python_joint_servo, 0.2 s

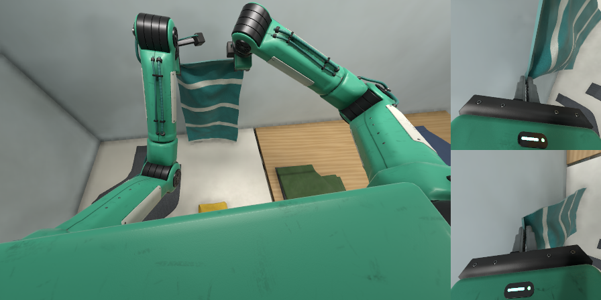R joints 70 31 -59 107 39 -96 -28, 687 -136 1277, 67 -2 -74, -74 5 -67, 4. L joints 44 -13 -15 103 -11 -107 100, 697 74 1275, 67 -2 -74, -74 4 -67, 4. Torso joints 834. Base. Camera 124 -13 1610, 52 -8 -85, -14 -99 0
right.servo_j([1.225, 0.539, -1.022, 1.875, 0.680, -1.675, -0.494])
right.gripper.move(0.004)
left.servo_j([0.767, -0.223, -0.255, 1.796, -0.194, -1.865, 1.739])
left.gripper.move(0.004)
torso.move(0.834)
base.move(0.000, 0.000, 0.000)

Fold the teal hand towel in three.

right.servo_j([1.250, 0.531, -1.025, 1.817, 0.663, -1.624, -0.545])
right.gripper.move(0.006)
left.servo_j([0.811, -0.197, -0.266, 1.740, -0.161, -1.812, 1.782])
left.gripper.move(0.000)
